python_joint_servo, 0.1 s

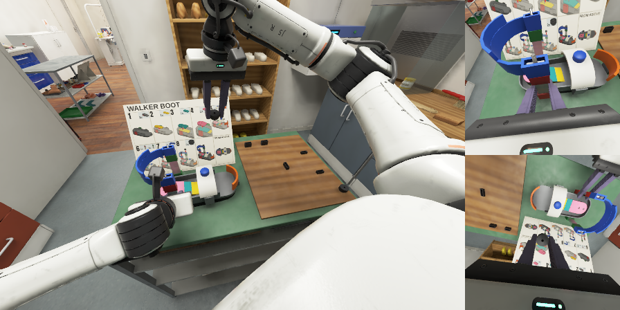R joints 104 46 -76 93 -91 103 -116, 529 -251 304, 27 -2 -96, 28 96 6, 30. L joints 69 16 -90 116 -156 85 80, 477 -58 94, 67 -25 -70, -34 -94 0, 27. Torso joints 387. Base. Head -35 42. Camera 139 -48 524, 61 -42 -67, -57 -82 0
right.servo_j([1.816, 0.798, -1.330, 1.630, -1.589, 1.804, -2.025])
right.gripper.move(0.030)
left.servo_j([1.205, 0.271, -1.572, 2.017, -2.718, 1.481, 1.397])
left.gripper.move(0.027)
torso.move(0.387)
base.move(0.000, 0.000, 0.000)
head.move(-0.606, 0.730)

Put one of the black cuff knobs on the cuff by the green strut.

right.servo_j([1.778, 0.606, -1.351, 1.450, -1.586, 1.775, -2.089])
right.gripper.move(0.020)
left.servo_j([1.204, 0.272, -1.572, 2.018, -2.718, 1.480, 1.397])
left.gripper.move(0.000)
head.move(-0.603, 0.730)
